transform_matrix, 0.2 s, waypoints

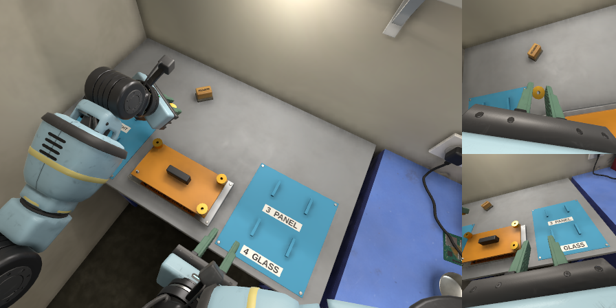R 379 -79 123, 81 -12 -58, -14 -99 1, 36. L 624 164 110, 57 -5 -82, -47 -84 -28, 23. Base. Camera 309 -101 624, 44 14 -89, 39 -92 4
right matrix: 0.576 -0.136 0.806 0.379 -0.068 -0.991 -0.118 -0.079 0.814 0.013 -0.580 0.123; gripper: 0.036
left matrix: 0.674 -0.468 0.571 0.624 -0.543 -0.839 -0.046 0.164 0.501 -0.279 -0.819 0.110; gripper: 0.023
base: 0.000 0.000 0.000

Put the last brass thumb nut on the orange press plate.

left matrix: 0.441 -0.688 0.576 0.609 -0.830 -0.557 -0.031 0.164 0.342 -0.465 -0.817 0.111; gripper: 0.012
